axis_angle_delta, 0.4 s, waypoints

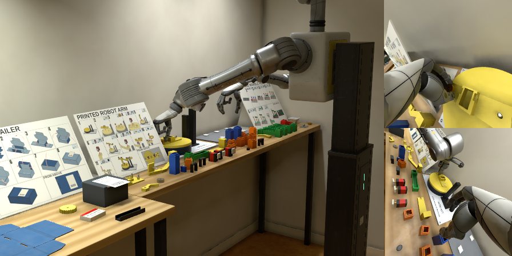R 528 -87 191, 0 0 -100, 74 67 0, 53, tips 13 16 134, 26 85 136, 7 85 136, -11 44 71. L 703 239 86, 0 0 -100, -62 -78 0, 18, tips 16 -35 134, 26 -69 135, 7 -70 135, -11 -43 68. Base. Camera -758 2057 604, 57 -80 -20, -82 -58 0

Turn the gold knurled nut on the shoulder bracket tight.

right position: 0.0 0.1 0.0; rotation: -0.97 -0.14 -0.17 0.1; gripper: 5.3; thumb: 0.0 0.0 0.0; index: 0.0 0.1 0.0; middle: 0.0 0.1 0.0; ring: 0.0 0.0 -0.1
left position: -0.1 0.1 0.0; rotation: -0.01 0.00 -1.00 51.6; gripper: 0.3; thumb: 0.0 -1.1 -0.3; index: -0.1 0.8 -0.2; middle: 0.0 0.7 -0.3; ring: 0.0 -0.1 -0.5
base: 0.0 0.0 0.0
